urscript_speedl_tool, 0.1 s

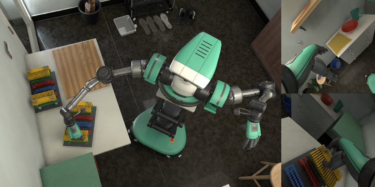R -288 1616 413, 1 100 0, 47 0 -88, 28, tips 15 18 124, 16 79 126, 6 43 74, -10 40 66, -21 39 60. L 647 1285 338, -1 100 -1, -7 1 100, 96, tips 15 12 123, 21 -106 124, 4 -106 125, -13 -107 122, -28 -104 102. Base. Camera 1766, 6 91 41, 100 -7 0

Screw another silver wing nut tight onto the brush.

speedl(in_tool([0.091, -0.049, 0.001, 0.00, 0.00, 0.00]), a=5) # right
rq_move(186) # right
set_thumb([0.000, 0.000, 0.000]) # right
set_index([0.000, 0.000, 0.000]) # right
set_middle([0.000, 0.000, 0.000]) # right
set_ring([0.000, 0.000, 0.000]) # right
set_little([0.000, 0.000, 0.000]) # right
speedl(in_tool([0.000, 0.000, 0.000, 0.00, 0.00, 0.00]), a=5) # left
rq_move(0) # left
set_thumb([0.000, 0.000, 0.000]) # left
set_index([0.000, 0.000, 0.000]) # left
set_middle([0.000, 0.000, 0.000]) # left
set_ring([0.000, 0.000, 0.000]) # left
set_little([0.000, 0.000, 0.000]) # left
set_base([0.000, 0.000, 0.00])
